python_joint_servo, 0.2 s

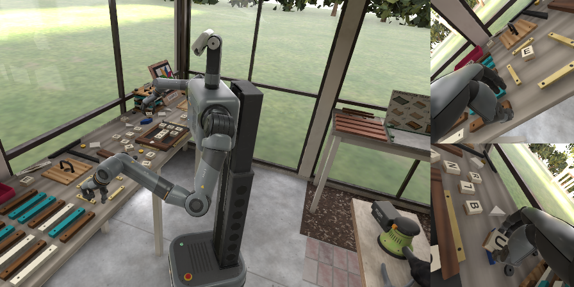R joints -39 63 35 80 99 -56 -48, 284 -719 932, 0 0 -100, 100 6 0, 35, tips 17 21 123, 26 72 125, 6 72 124, -14 42 57. L joints 13 24 -24 111 29 -74 0, 550 121 934, 0 0 -100, -81 59 0, 45, tips 17 -16 124, 26 -77 125, 6 -77 125, -13 -40 67. Torso joints 746. Base. Camera 361 1064 1744, -27 -82 -51, -96 27 8
right.servo_j([-0.674, 1.094, 0.617, 1.404, 1.730, -0.985, -0.845])
right.gripper.move(0.035)
right.move_thumb(0.017, 0.021, 0.123)
right.move_index(0.026, 0.072, 0.125)
right.move_middle(0.006, 0.072, 0.124)
right.move_ring(-0.014, 0.042, 0.057)
left.servo_j([0.225, 0.419, -0.417, 1.945, 0.509, -1.290, -0.003])
left.gripper.move(0.045)
left.move_thumb(0.017, -0.016, 0.124)
left.move_index(0.026, -0.077, 0.125)
left.move_middle(0.006, -0.077, 0.125)
left.move_ring(-0.013, -0.040, 0.067)
torso.move(0.746)
base.move(0.000, 0.000, 0.000)

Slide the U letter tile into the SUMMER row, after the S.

right.servo_j([-0.678, 1.075, 0.663, 1.366, 1.797, -1.116, -1.057])
right.gripper.move(0.020)
right.move_thumb(0.019, 0.040, 0.119)
right.move_index(0.025, 0.062, 0.123)
right.move_middle(0.006, 0.063, 0.121)
right.move_ring(-0.013, 0.042, 0.057)
